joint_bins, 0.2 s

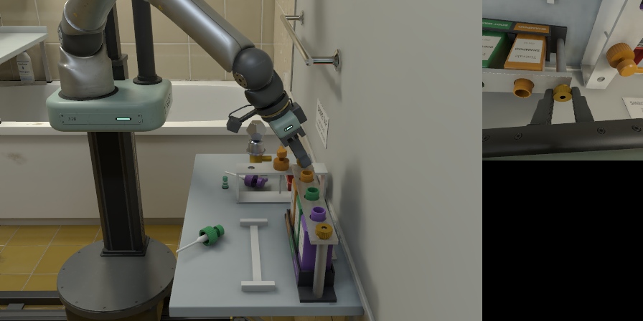R joints -30 54 27 77 5 36 -62, 450 559 154, -10 48 -87, -98 -20 0, 26. Torso joints 521. Camera 1324 417 572, -90 1 -44, 1 100 0

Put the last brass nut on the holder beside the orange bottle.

129 128 129 129 128 128 127 94 128
